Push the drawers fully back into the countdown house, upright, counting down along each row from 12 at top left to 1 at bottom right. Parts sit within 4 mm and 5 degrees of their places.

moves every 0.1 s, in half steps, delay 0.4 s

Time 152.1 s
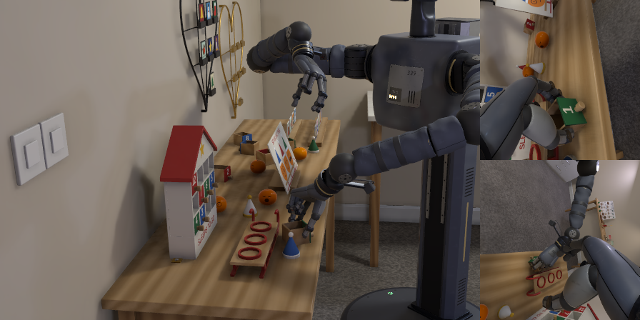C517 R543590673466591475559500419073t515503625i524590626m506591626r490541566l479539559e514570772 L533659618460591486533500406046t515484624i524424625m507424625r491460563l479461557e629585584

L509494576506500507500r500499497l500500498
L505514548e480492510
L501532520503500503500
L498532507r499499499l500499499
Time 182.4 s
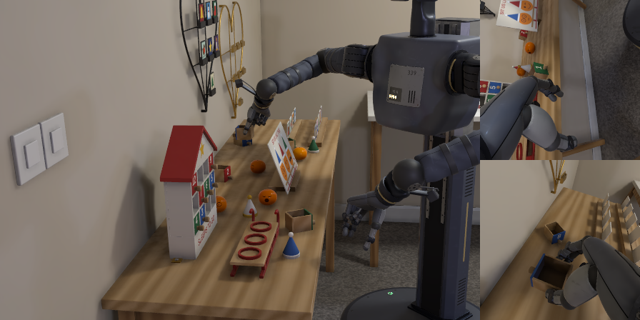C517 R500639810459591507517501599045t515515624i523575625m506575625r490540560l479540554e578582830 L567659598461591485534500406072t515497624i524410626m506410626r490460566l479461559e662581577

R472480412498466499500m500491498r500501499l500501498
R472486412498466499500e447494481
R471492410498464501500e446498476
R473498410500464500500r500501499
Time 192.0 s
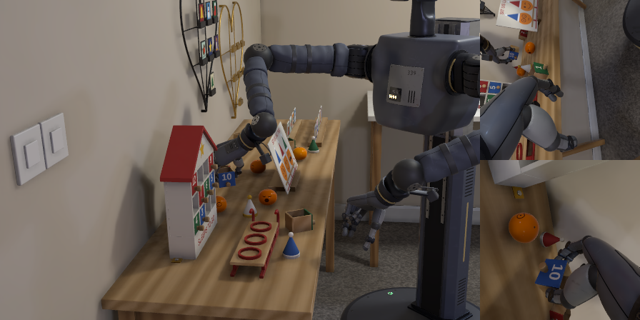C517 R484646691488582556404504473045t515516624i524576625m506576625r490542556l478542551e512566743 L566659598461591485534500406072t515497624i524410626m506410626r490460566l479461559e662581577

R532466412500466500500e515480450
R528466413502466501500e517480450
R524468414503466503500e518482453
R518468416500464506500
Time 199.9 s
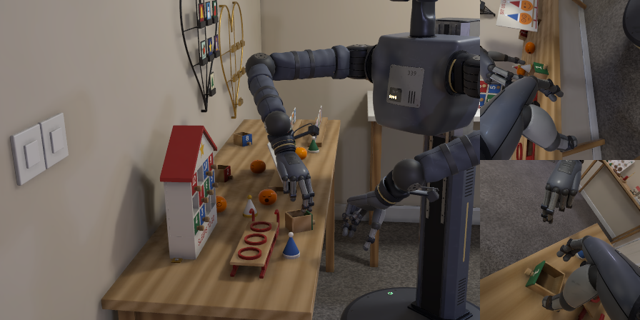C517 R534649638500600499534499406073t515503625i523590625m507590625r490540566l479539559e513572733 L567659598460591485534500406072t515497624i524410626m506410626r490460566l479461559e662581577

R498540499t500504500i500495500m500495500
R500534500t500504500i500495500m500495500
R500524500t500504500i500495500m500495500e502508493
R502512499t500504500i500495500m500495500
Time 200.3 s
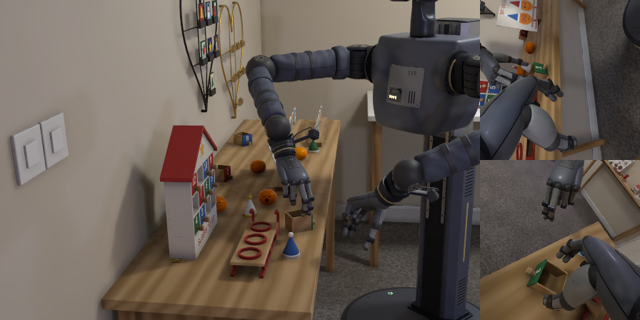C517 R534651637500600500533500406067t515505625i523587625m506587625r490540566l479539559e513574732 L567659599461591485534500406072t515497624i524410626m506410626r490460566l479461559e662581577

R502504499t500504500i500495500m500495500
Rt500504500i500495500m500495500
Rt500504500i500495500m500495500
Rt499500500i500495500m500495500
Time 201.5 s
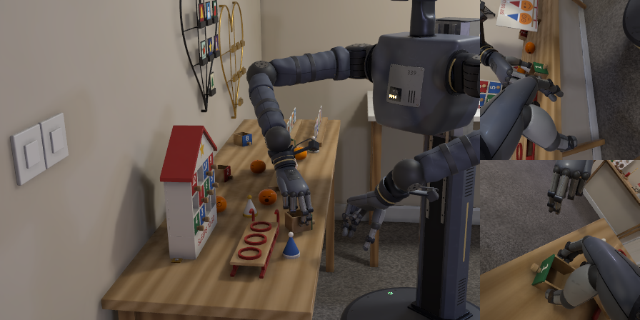C517 R534659637500600499533499406046t515515624i523575626m507575626r490540564l479539557e514578731 L566659598461591485534500406072t515497624i524410626m506410626r490460566l479461559e662581577

R505498495
R502516506502498501500t501519497r499500497l500501498
R500524508
R502520499
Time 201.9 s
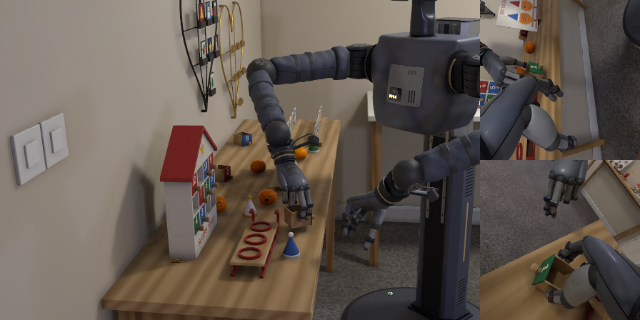C517 R534656637500600499533499406045t515515624i523575625m506575625r491540561l479539555e513576731 L566659598461591485534500406072t515497624i524410626m506410626r490460566l479461559e662581577

R503512495r500501499l500501499
R501506498
R500502500
Rr500501499l500501499
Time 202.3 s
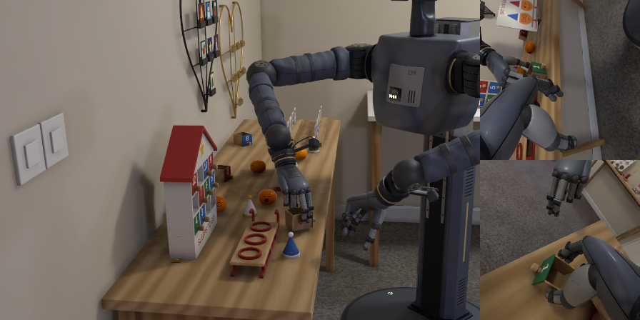C517 R534658637500600499534499406045t515515624i523575625m506575625r490540558l479540552e514578731 L566659598461591485534500406072t515497624i524410626m506410626r490460566l479461559e662581577

hold
Rt500510499i500495500m500495499
Rt499500500i500499500m500499500r500499501l500499501
Rt500498500i500501500m500501500
Rt500498500i500503500m500503500
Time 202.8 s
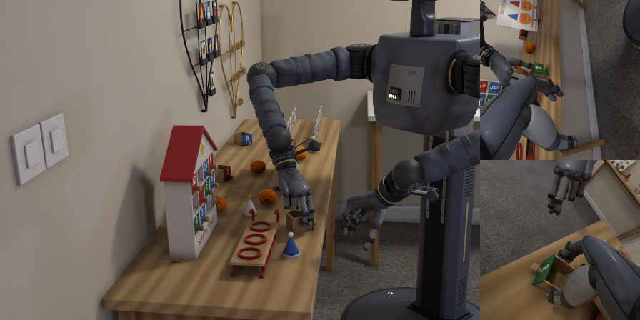C517 R535659636500600499534499406045t515515624i523575625m506575625r490541557l478541552e514579730 L566659598461591485534500406072t515497624i524410626m506410626r490460566l479461559e662581577

Rt500497500i500504500m500504500
Rt500493500i500509500m500510500r500500502l501500502
Rt500490500i500512500m500513500r500500504
Rt500493500r500499504l501499505
Rt500497500i500506500r500500506
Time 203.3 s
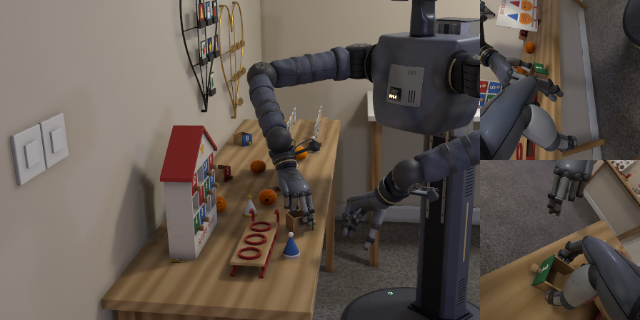C517 R535659636500600499534499406049t515512625i523576625m506576626r490540558l478541552e514579730 L566659598461591485534500406072t515497624i524410626m506410626r490460566l479461559e662581577

Rl500500503
Rl500500502
R500498500r500500502l500500502
hold
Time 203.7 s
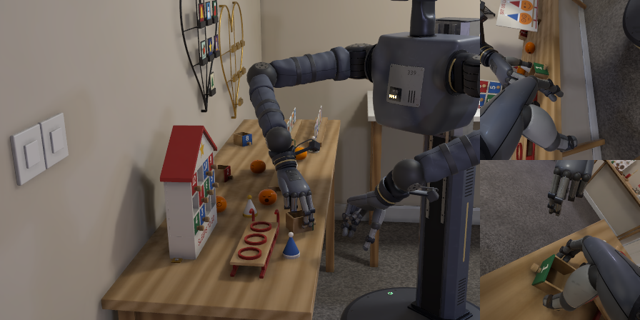C517 R535659636500600499534499406070t515503625i523588626m506589626r490540561l479540554e514579730 L566659598461591485534500406072t515497624i524410626m506410626r490460566l479461559e662581577

R500496500
R501484502499500502500l500499501
R502462501498500507500e497460503
R505450503495500514500e499436498
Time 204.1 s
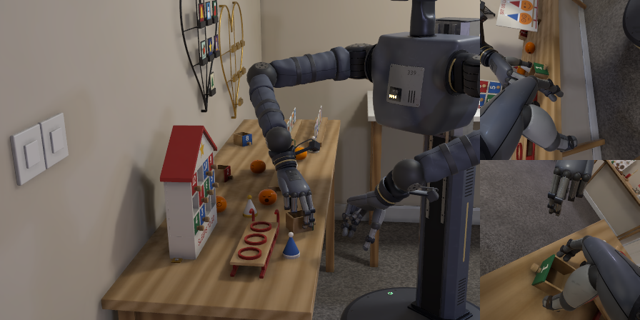C517 R535659636500600499534499406072t515503625i523590626m506590626r490540566l479540558e514579730 L566659598461591485534500406072t515497624i524410626m506410626r490460566l479461559e662581577

R509448504492500525500e502428499
R512454507490500532500e504442499
R515466508490500532500e502466506
R512476507490500532500
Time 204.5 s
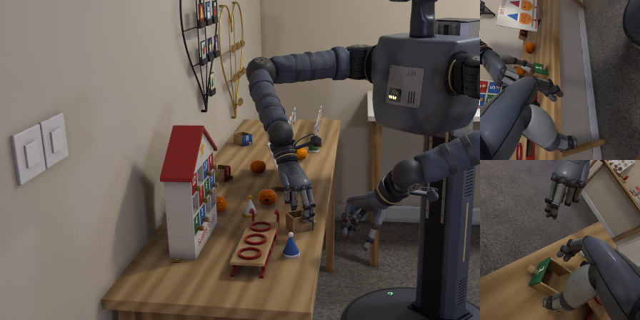C517 R535654636496600498534499406072t515503625i523590626m506590626r490540566l478539560e514575730 L566659599461591485534500406072t515497624i524410626m506410626r490460566l479461559e662581577

R510482506488500532500
R510494506488500532500
R509508504487500535500
R509520502490500530500
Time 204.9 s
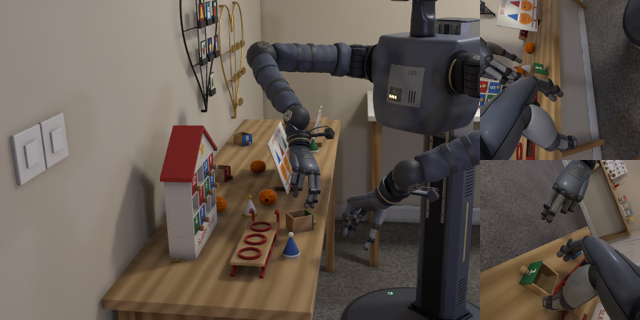C517 R537645637474596491534500406072t515503625i523590626m506590626r490540566l478539560e514563731 L567659599460591485534500406072t515497624i524410626m506410626r490460566l479461559e662581577

R507532502493500519500
R502530501496500509500
R501516502
R500504500
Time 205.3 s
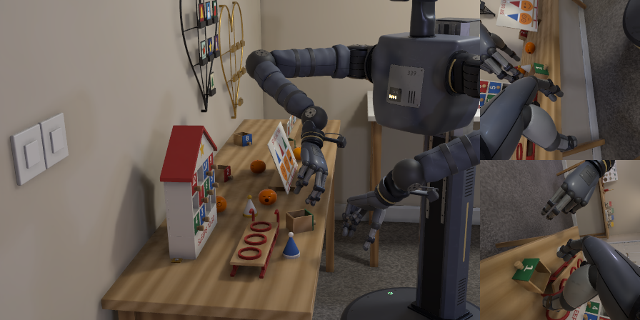C517 R538645638451586482534500406072t515503625i523590626m506590626r490540566l478539560e513569732 L566659599461591485534500406072t515497624i524410626m506410626r490460566l479461559e662581577

hold
hold
R499516498t500504500i500496500m500495500e502506493
R499534496e504520491
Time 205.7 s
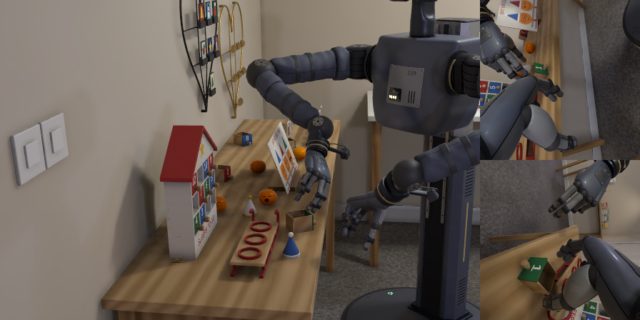C517 R538649638446582481534500406072t515503625i523590626m506590626r490540566l478539560e513576731 L566659598461591485534500406072t515497624i524410626m506410626r490460566l479461559e662581577

R501542498i500496500m500495500e506530490
R500538500t500504500i500496500m500495500
R500528500i500496500m500495500
R501520502t500504500i500496500m500495500
R500508500t500503500i500496500m500494500
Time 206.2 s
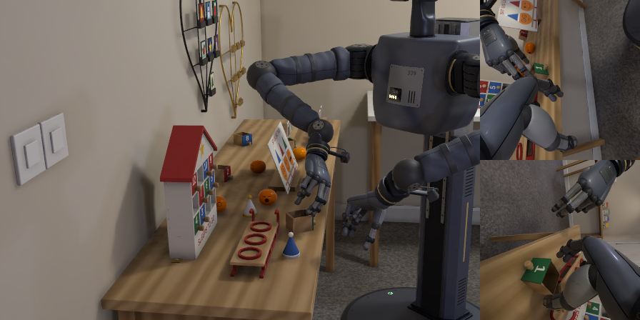C517 R538651638446582481534500406069t515505625i523588626m506588626r490540566l478539560e514578730 L566659598461591485534500406072t515497624i524410626m506410626r490460566l479461559e662581577

R500502500t500504500i500495500m500494500
Rt500504500i500495500m500494500
Rt500504500i500495500m500494500
Rt500499500i500495500m500499500
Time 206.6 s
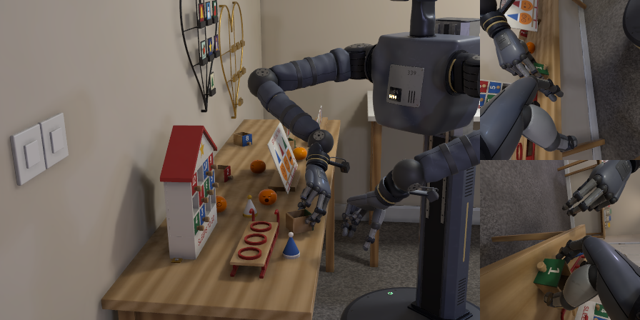C517 R538659638446582481534500406058t515509625i523583626m506581626r490540566l478539560e515584729 L566659598461591485534500406072t515497624i524410626m506410626r490460566l479461559e662581577

Ri500495500
Ri500495500
Rt500506500i500499500m500496499
R500496500t501514499i500497499m500493498r500500498l501501498
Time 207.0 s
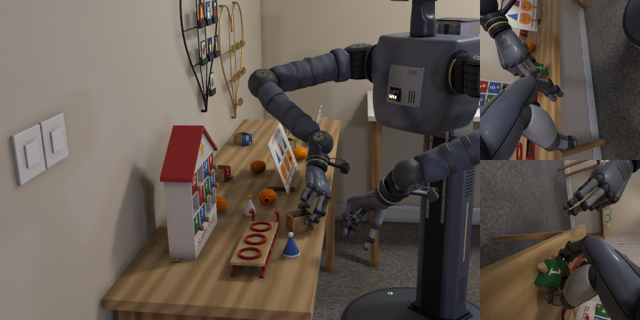C517 R538660638446582481534500406049t515512625i523577626m506576626r490540566l478539560e515584729 L566659598461591485534500406072t515497624i524410626m506410626r490460566l479461559e662581577

R504482499t501521497i500494498m500490497r500500497
R509462493i499492498l501501497
R521440480t501519497i499490498m500489497r500500497
R535424468500502500500r500500497l500500498e509450458
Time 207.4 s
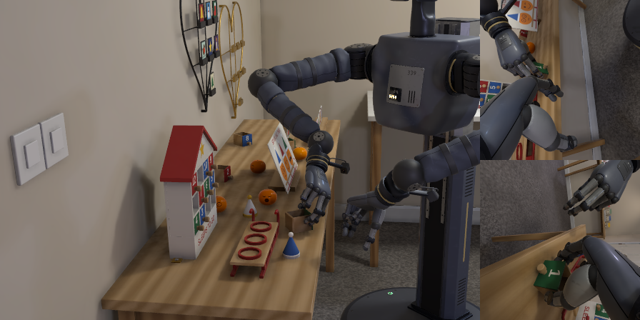C517 R538660638446582481534500406048t515510625i523573626m506575626r490540566l478539560e515584729 L566659598461591485534500406072t515497624i524410626m506410626r490460566l479461559e662581577

R526420466502512501500r500500497l500500498e513444449
R507422473503524503500r500500497l500500498e516448454
R479428491505530503500e509450479
R456432512504532501500i499491499r500501497l500501498e500450506
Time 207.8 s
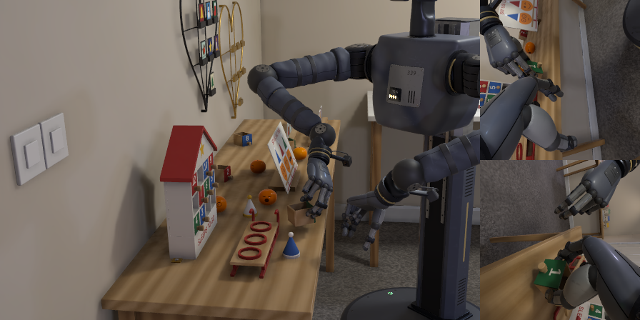C517 R541652636446582480534500406045t515514625i523574625m506574625r490540563l479540557e515579727 L566659599461591485534499406072t515497624i524410626m506410626r490460566l479461559e662581577

R438440530502530501500e495456526
R428452541499528504500
R423464551498528507500r499501498l500501498
R422478555496526507500
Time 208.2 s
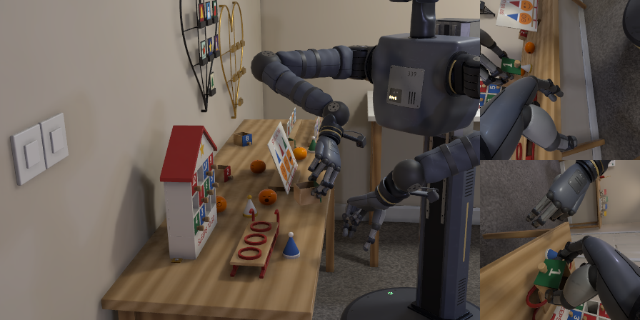C517 R542635631443582491519502402045t516513625i524574625m506574625r490540560l479540554e517568719 L567659598461591486534500406072t515497624i524410626m506410626r490460566l479461559e662581577

R421494559496524507500e487498560
R423510561498522507500r500502499e489502557
R427528558e491514558
R430548548501504502500
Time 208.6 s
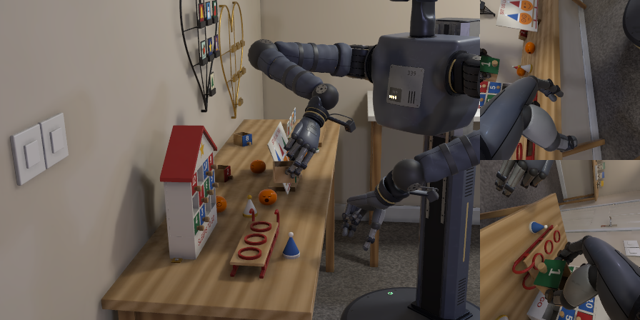C517 R527624640440580504497502400045t516513625i523574626m506574625r490541558l479541553e515561728 L566659598461591485534500406072t515497624i524410626m506410626r490460566l479461559e662581577

R435566526
R442576500
R449568464
R454550440e504528441
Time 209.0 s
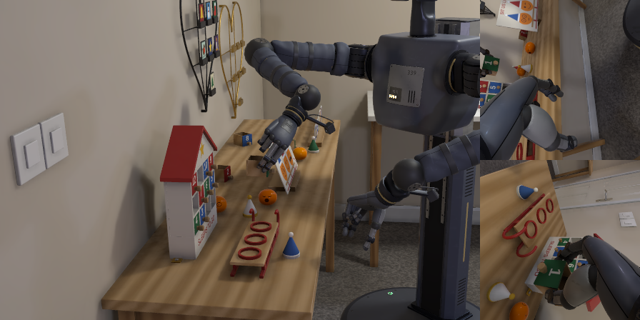C517 R510626653438578511483500402045t516513625i523574626m506574625r490543556l478542551e512562741 L566659598460591485534500406072t515497624i524410626m506410626r490460566l479461559e662581577

R464526437e506512440
R475510447
R488500470
R497498490
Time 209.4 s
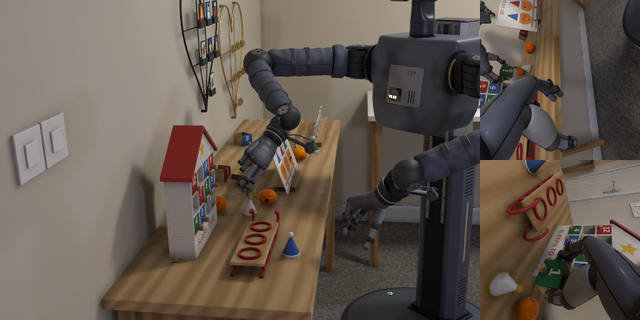C517 R497641653438578511482500402045t516513625i523574626m506574625r490543556l478542551e512571743 L566659599461591485534499406072t515497624i524410626m506410626r490460566l479461559e662581577

hold
hold
R494498500501500502500
R485498500501498502500
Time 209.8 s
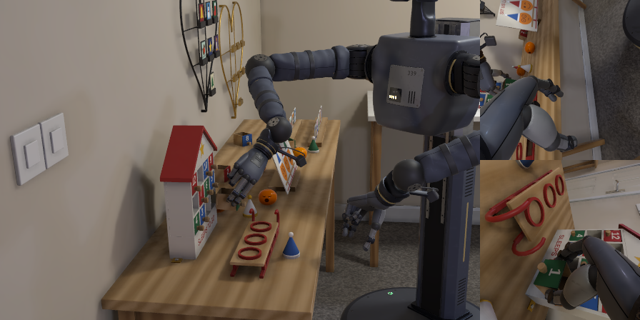C517 R491645642438577512482500402045t516513625i523574626m506574625r490543556l478542551e513573733 L566659598461591485534500406072t515497624i524410626m506410626r490460566l479461559e662581577

R482502501
R478504504
R478500504499500496500
R478494504497500490500
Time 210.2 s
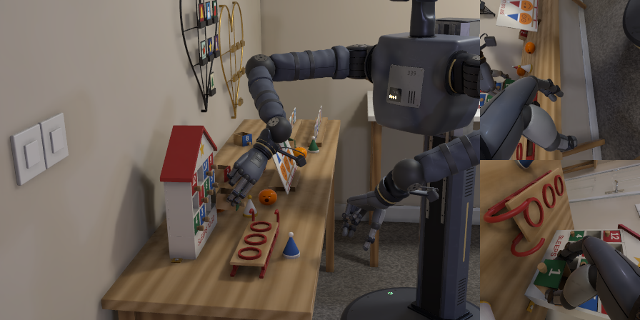C517 R491645642438577511482500402045t516513625i523574626m506574625r490543556l478542551e513573733 L566659598461591485534500406072t515497624i524410626m506410626r490460566l479461559e662581577

R476492504497500490500
R480494503498500492500
R488496503
R496498501
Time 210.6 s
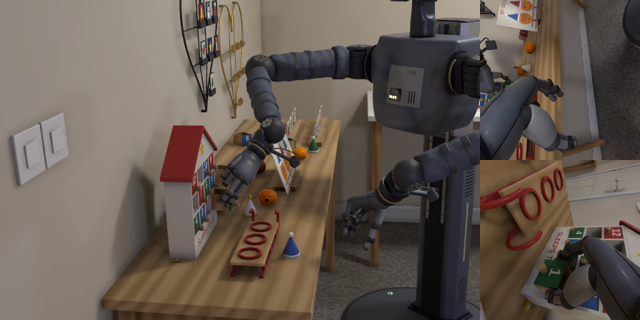C517 R486645643437577511483500401045t516513625i523574626m506574625r490543556l478542551e513573734 L566659598461591485534500406072t515497624i524410626m506410626r490460566l479461559e662581577

hold
hold
R500500500t500514498i500493499m500492498
Rt500505500i500498500m500497500
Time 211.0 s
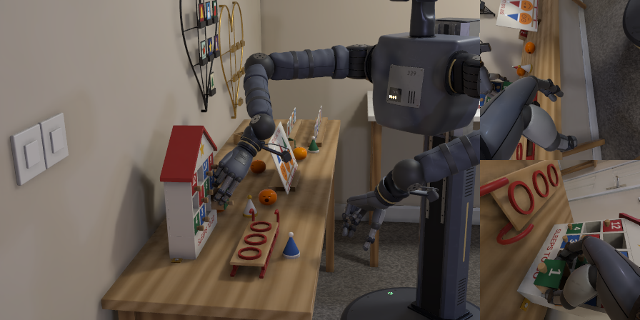C517 R482644643442581509483499401045t516513625i523574626m506574625r490543556l478542551e512572736 L566659599461591485534500406072t515497624i524410626m506410626r490460566l479461559e662581577

R500500500t500499500i500501500m500501500
Rt500498500i500502500m500502500
R504500501t500497500i500504500m500503500
R510500499t500496500i500504500m500504500
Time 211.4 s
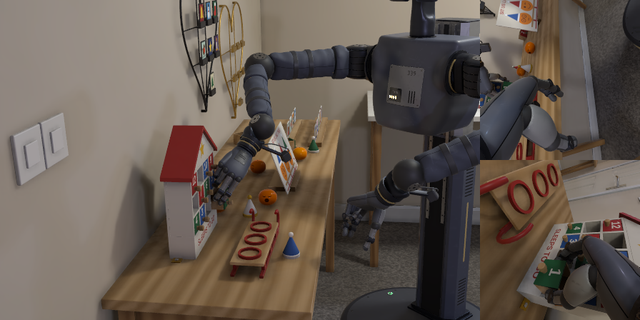C517 R482644643442581509483499401045t516513624i524574626m506574626r490543556l478542551e512572736 L566659598461591485534500406072t515497624i524410626m506410626r490460566l479461559e662581577

R528500496501500504500t500490500i500514500m500514500r500498504l501498502
R545502496502500508500t500492500r500499504l501497503
R547504506503500510500t500496499m500510499r500498507l500498505e501498489
R538504518503500512500
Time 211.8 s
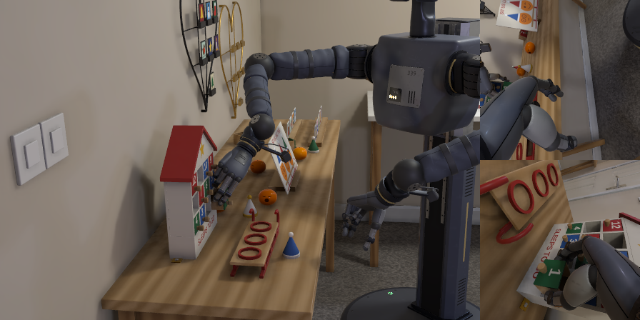C517 R482644643442581509483499401050t516511625i524576626m507576626r490543556l478542551e512572736 L566659598461591485534500406072t515497624i524410626m506410626r490460566l479461559e662581577

R522506533501500512500t500501500r500500504l500500503
R505510542501500510500r500500502
R483506536502500508500r500500502l501500502
R466502526
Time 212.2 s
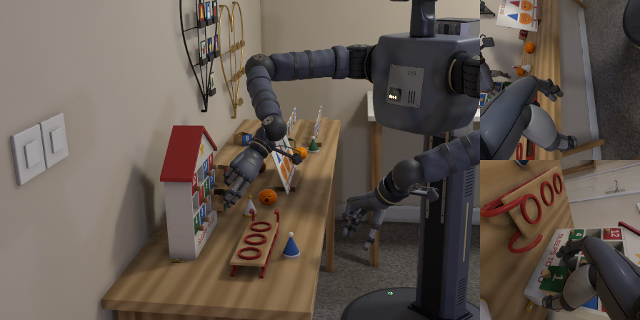C517 R490645643439578510483500401072t515502625i524589626m507589626r490541560l479539554e513573735 L566659598461591485534500406072t515497624i524410626m506410626r490460566l479461559e662581577

R457498516501500502500r500500502l500500502
R455498510
R464498506l500500501
R478498504
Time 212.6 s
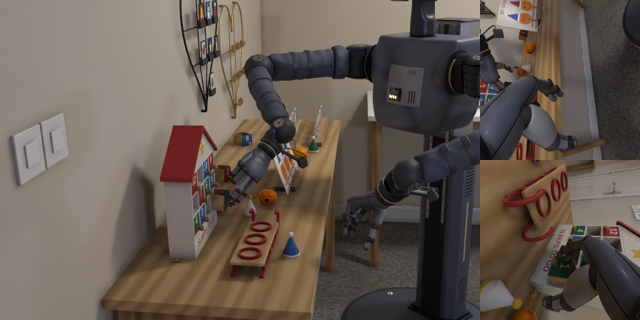C517 R491646651433573511483500401072t515503624i524590626m507590625r490541564l479539557e512574740 L566659599461591485534500406072t515497624i524410626m506410626r490460566l479461559e662581577

R492498502
hold
hold
Rm499501501
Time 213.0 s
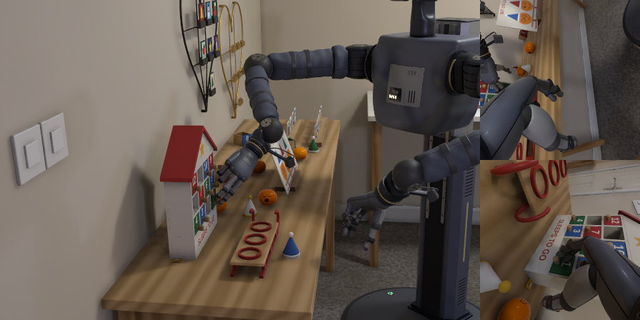C517 R482645653432572511483500401072t515503624i524590626m507590625r490541566l478539559e512574744 L566659599461591485534500406072t515497624i524410626m506410626r490460566l479461559e662581577

R500500500i499500499m498501501 L501498498
R520500497e500494492 L512486484500498500500
R543496492 L524470466500494500500
R560490492499500498500 L533458455500482500500
R567482494500500492500i501500501m501500500 L539452448500472500500
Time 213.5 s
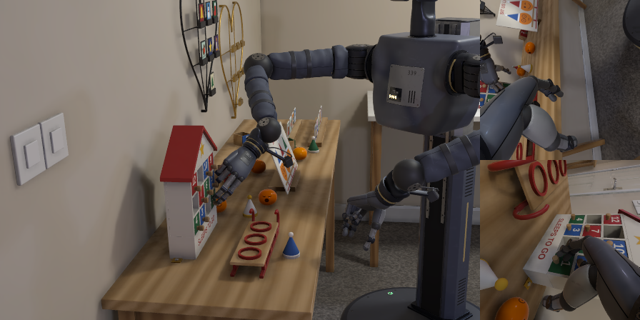C517 R482645653432573511484500401072t515503624i524591626m507590625r490541566l479539559e511573744 L567659598460591485534500406072t515497624i524410626m506410626r490460566l479461559e662581577

R575466500498500484500 L541452447500468500500
R582450504496500476500e499466511 L538454450500468500500e560474508
R586446511496500472500e500460516 L532462458500478500500e544478509
R588448517496498472500e501466520 L524470466500490500500
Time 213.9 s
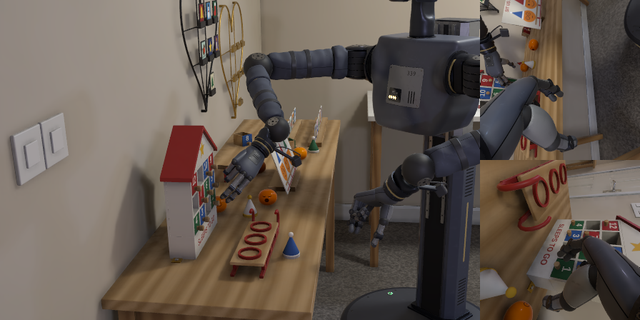C517 R489644652432573511483500401072t515503624i523590625m505591626r490541566l479539559e512573742 L571653592462591483540499408072t515497624i524410626m506410626r490460566l479461559e669579577

R589458521496498472500e501476525 L515484479
R591466520496500470500e501484518
R593480520495500468500e500494515
R591490520496498470500e499500513
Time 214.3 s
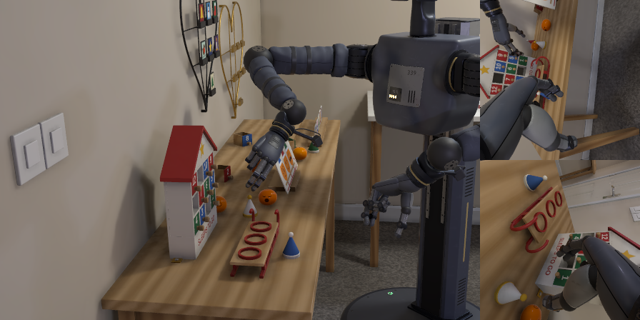C517 R507635653445583509484500401072t515503624i524590626m506591626r490541566l479539559e512567744 L579643581466591475558500419072t515497624i524410626m506410626r490460566l479461559e682573579

R575494517498498478500e499502504
R555492510499500488500e499498496
R530496504
R511498501
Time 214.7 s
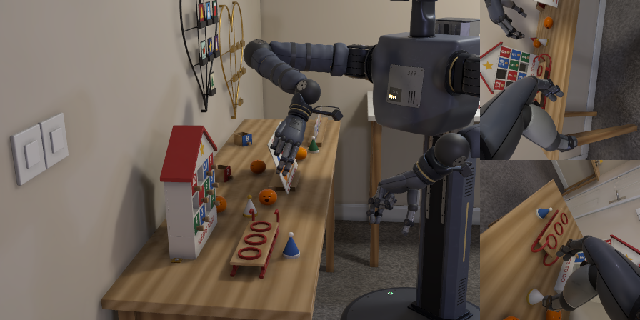C517 R528628657464593505485499401072t515503624i524590626m506591626r490541566l479539559e512563748 L581641578466591475559500420072t515497624i524410626m506410626r490460566l479461559e684573580

hold
hold
R498500501 B500500501
B500500508
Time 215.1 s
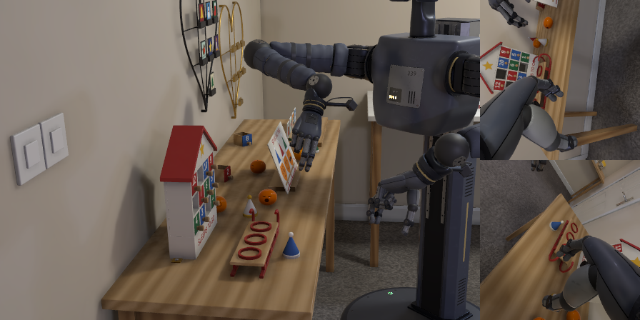C517 R541627660474597503485500401072t515503624i524590626m506591626r490541566l479539559e512563748 L581641578466591475559500419072t515497624i524410626m506410626r490460566l479461559e684573580

B500500523
R501500498 L502500499 B500500540
L503500497 B500500553
B500500562
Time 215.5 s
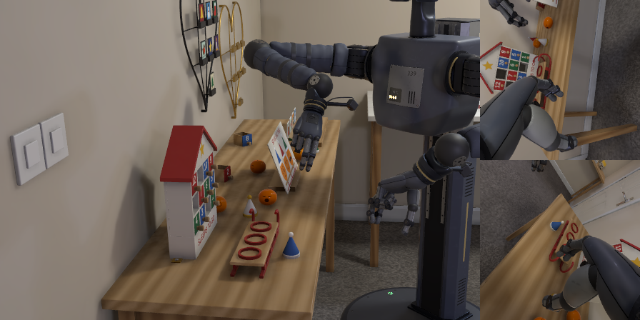C517 R541627660474597504485500401072t515503624i524590626m506591626r490541566l479539559e512563748 L582641578466591475559500420072t515497624i524410626m506410626r490460566l479461559e684573580

R502500499 L504500499 B500500568
B500500569
L501498502 B500500565
B500500557
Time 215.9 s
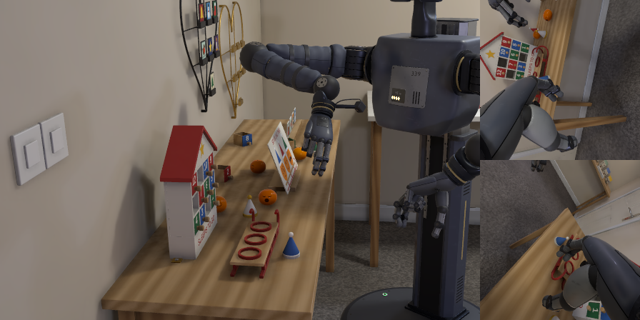C517 R549627647474597500498500400072t515503624i524590626m506591626r490541566l479539559e509563734 L600641572470591471569500428072t515497624i524410626m506410626r490460566l479461559e698573585

B500500545
B500500531
L496500501 B500500515
R497500503 L494500502 B506500504
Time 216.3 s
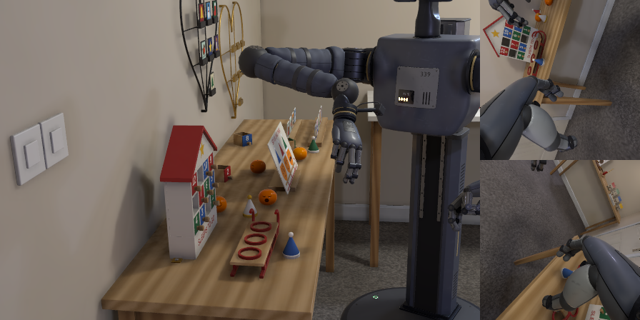C517 R563627631474597496516500401072t515503624i524590626m506591626r490541566l479539559e508563706 L627641566476591466581500442072t515497624i524410626m506410626r490460566l479461559e724573599

B518500499
B533500499
B546500500
B554500500
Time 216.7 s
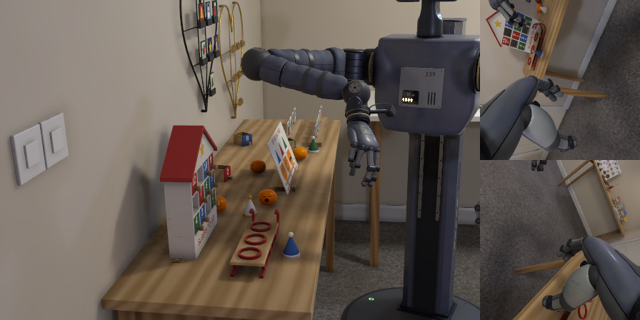C517 R572627624475596493526500404072t515503624i524590626m506591626r490541566l479539559e510563692 L642641566479591463587500450072t515497624i524410626m506410626r490460566l479461559e735573608

B554500500
B549500500
B539500501
B526500501
